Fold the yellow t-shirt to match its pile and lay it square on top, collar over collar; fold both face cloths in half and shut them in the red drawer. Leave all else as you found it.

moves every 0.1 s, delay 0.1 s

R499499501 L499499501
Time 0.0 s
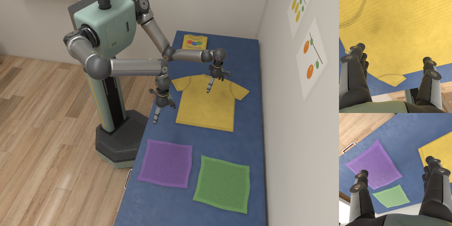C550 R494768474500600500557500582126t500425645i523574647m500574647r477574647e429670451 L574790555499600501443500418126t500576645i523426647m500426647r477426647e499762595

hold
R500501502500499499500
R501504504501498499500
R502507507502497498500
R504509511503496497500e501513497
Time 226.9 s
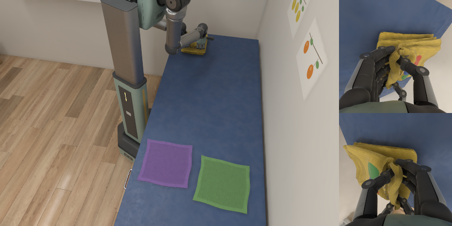C550 R563803682508589544493545411007t500491643i523509645m500516646r477511646e505740583 L532805684521588542504456590005t500509643i523490645m500486647r477491645e432734668

R498500497 L498500496
R499500498501500500500
L499500498
hold
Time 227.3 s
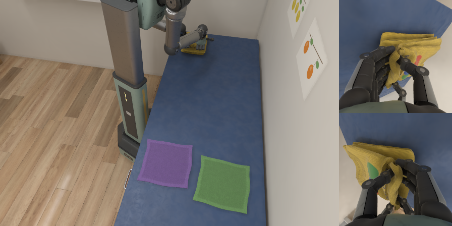C550 R563803681507589545493546411007t500491643i523509645m500516646r477511646e504740582 L532806683522587543503455589005t500509643i523490645m500486647r477491645e433733669

hold
hold
R499499499
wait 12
Rt500509496i500497499r500496499 Lt500492496i500503499m500509497r500504499
R499499499499500499500t500506498i500499500m500493499r500497500 Lt500498499i500500501m500505498r500500501
Rt500498500i500503501m500497500r500501500 Lt500505501i500497501m500502499r500496501
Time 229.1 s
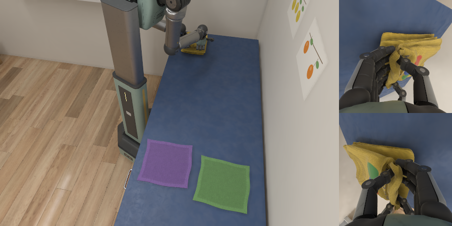C550 R563803680508589545493546411007t500491643i523509645m500516646r477511646e504740582 L532806683522588543503455589006t500509643i523490645m500486647r477491645e433733669

R499499498500501499500t500492501i500506501m500499500r500504500 L499499499500500499500t500508502i500494502m500499500r500494501
R499499498500501499500t500494501i500504501m500498499r500502500 Lt500506502i500496501m500501500r500496501
Rt500491502i500506501m500502500r500505501 L499499498500501499500t500508501i500495500m500497499r500495500
R499498499500500499500i500503500m500501499r500502500 L499498498t500505501i500499500m500499500r500499500
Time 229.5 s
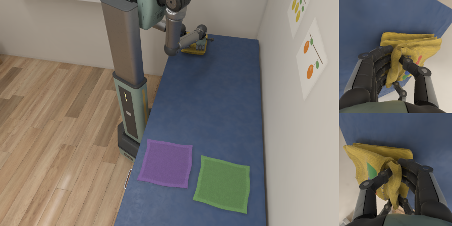C550 R563803680509589545493545411012t500485644i523514646m500515647r477514646e504741581 L532806683523587543503455589012t500516645i523485647m500486647r477485647e432734669

R499498498t500491501i500505500m500505500r500505500 L499498498499501499500t500505500i500496500m500496500r500496500
R499498498499501499500t500496500i500501500m500501500r500501500 L499498498t500501500i500499500m500498500r500499500
R499498498t500497499i500504500m500504500r500504500 L498499498t500503500i500495500m500495500r500496500
R499497497t500500499i500502500m500502500r500502500 L499498498t500500499i500499500m500499500r500499500
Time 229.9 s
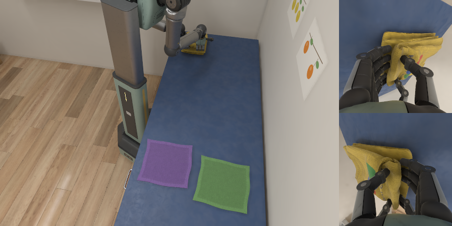C550 R563803679511589544493545411023t500478645i523518647m500518647r477518647e504741579 L531805682524588542504456590020t500520645i523483647m500482647r477483647e431734669

R499497497499500500500t500497500i500505500m500505500r500505500 L499497497499500500500t500504500i500496500m500496500r500496500
R499497497t500499500i500502500m500502500r500502500 L499496496t500501500i500499500m500499500r500499500
R499496496499500500500t500496500i500505500m500505500r500505500 L498496496499500500500t500504500i500496500m500496500r500496500
R499496495499500500500t500498500i500502500m500502500r500502500 L498496496499500500500t500501500i500499500m500499500r500499500
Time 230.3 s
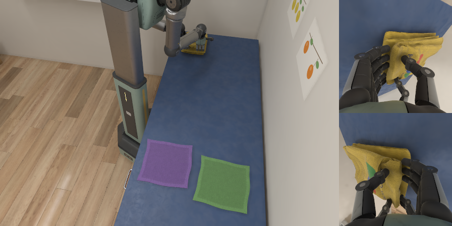C550 R562802678511590543493544410028t500476645i523522647m500522647r477522647e504741579 L531804681524588541504457590025t500522645i523480647m500479647r477480647e430734668

R499496495499500500500t500495500i500505500m500504500r500505500 L498496495498500500500t500504500i500496500m500496500r500496500
R498495494498500500500t500498500i500501500m500501500r500502500 L498495494t500501500i500499500m500499500r500499500
R498494493497500501500t500495500i500504500m500504500r500504500 L498494493498500500500t500504500i500496500m500496500r500496500
R498493492497500501500t500498500i500501500m500502500r500501500 L498493493497500501500t500501500i500499500m500499500r500499500
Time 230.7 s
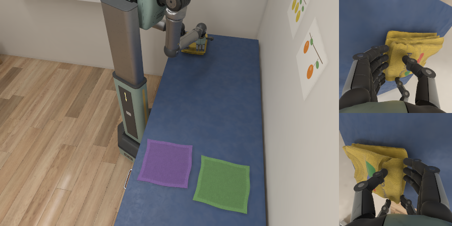C550 R562800676511591541493541409035t500473645i523526647m500525647r477526647e504741577 L531803679524589539504459591031t500525645i523477647m500476647r477477647e429735668

R498491491496500501500t500495500i500505500m500505500r500504500 L497491491496501501500t500504500i500496500m500496500r500496500
R498490489496500501500t500499500i500502500m500502500r500501500 L497490491495501501500t500501500i500499500m500499500r500499500
R499488490496500501500t500497500i500504500m500503500r500504500 L496490491496500501500t500504500i500496500m500496500r500496500
R500488490495500502500i500501500m500501500r500502500 L496488491496500501500t500501500i500499500m500499500r500499500
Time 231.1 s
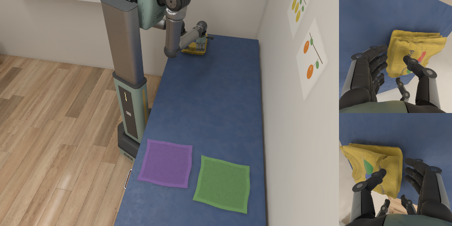C550 R562797672509593535492536407042t500469645i523529647m500529647r477529647e504741576 L530799675523592533505465594036t500527645i523474647m500474647r477474647e427736664

R501487492496499502500t500497500i500502500m500502500r500503500 L496487493496500501500t500504500i500496500m500496500r500496500
R502488494496499501500t500498500 L497488495496500501500t500505500i500496500m500496500r500496500
R504487496496499501500r500501500 L496487496496499501500
R505487496496498501500 L496486497496498501500
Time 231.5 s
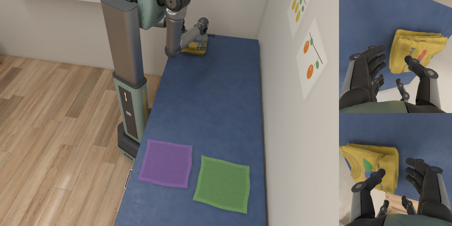C550 R562792669507595529492530405046t500467645i523531647m500531647r477532647e505741577 L529794672522594527506471596044t500531645i523470647m500470647r477470647e426738660

R504485496496498500500 L496486497496498501500
R505485497497498500500 L496486498497498501500
R505484497497498501500 L495485498497498501500
R504484497496498501500 L495484499496498501500
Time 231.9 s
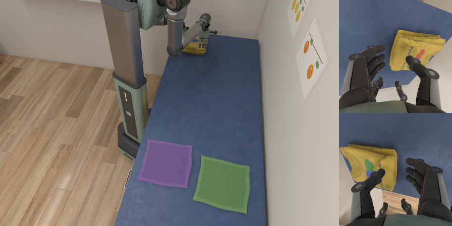C550 R565786667505597525495525403047t500467645i523531647m500531647r477532647e508741579 L527788671520595522503476597047t500533645i523469647m500468647r477469647e426739656

R505483496496498500500 L495483499496498501500
R505483496497498500500 L495483500497498502500
R505482497497498501500 L495482501497498502500
R505481497496497501500 L495482501496498501500
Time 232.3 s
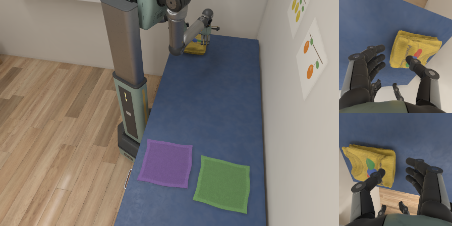C550 R567779666504598520498520402047t500467645i523531647m500531647r477532647e511741582 L525781671517597517501482598047t500533645i523469647m500468647r477469647e427740651

R504482497496498501500 L495483501496499501500
R504484497497498500500 L495484502497499501500
R503487497498499500500 L495487502498499501500e504499500
R502490498499499500500 L496490501e503499502
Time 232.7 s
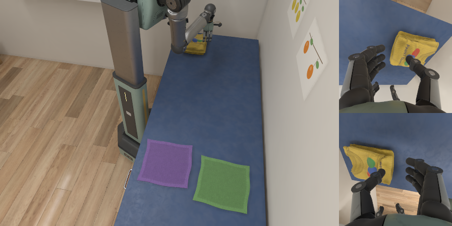C550 R569772664503599515501515401047t500467645i523531647m500531647r477532647e515740585 L523774672516598512499488599047t500533645i523469647m500468647r477469647e429740647

R501495499 L498495500500499500500
hold
R499499499499500500500
hold
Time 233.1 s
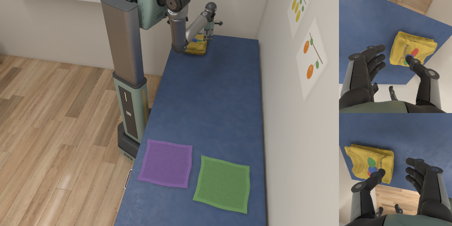C550 R570770664503599514501514401047t500467645i523531647m500531647r477532647e516740586 L523772672516598512498488599047t500533645i523469647m500468647r477469647e429740647

hold
hold
B497499498
B493496493
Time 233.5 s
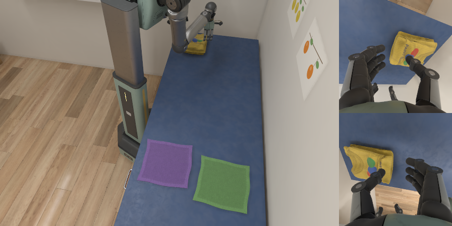C550 R570770664503599513501513401047t500467645i523531647m500531647r477532647e516739586 L523773672516598512498488599047t500533645i523469647m500468647r477469647e429740647

B487492488
L499498497500500500500 B481489483
B476487479
B471485474
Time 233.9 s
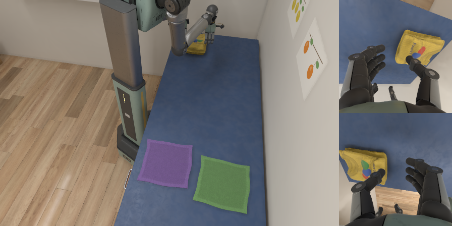C550 R572770652503599513497513401047t500467645i523531647m500531647r477532647e515740578 L525773662516598511502489599047t500533645i523469647m500468647r477469647e430740642

B467482470
B462480466
B457477461
B453476458
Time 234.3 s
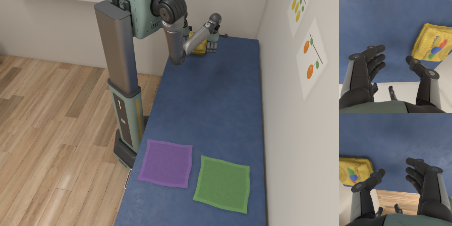C550 R575770623504599513488513402047t500467645i523531647m500531647r477532647e512740557 L530773638517598509511489599047t500533645i523469647m500468647r477469647e433740628

B451474455
B447472452
B443470449
B440470447
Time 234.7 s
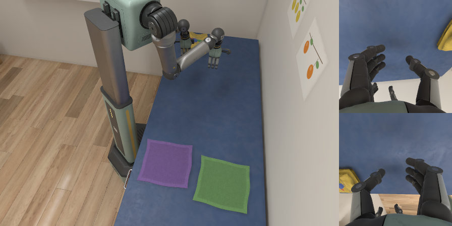C550 R575770581506599512474513404047t500467645i523531647m500531647r477532647e503740525 L532773601518598507525488596047t500533645i523469647m500468647r477469647e434740606

B438469444
B437468443
B436467443
B434467441
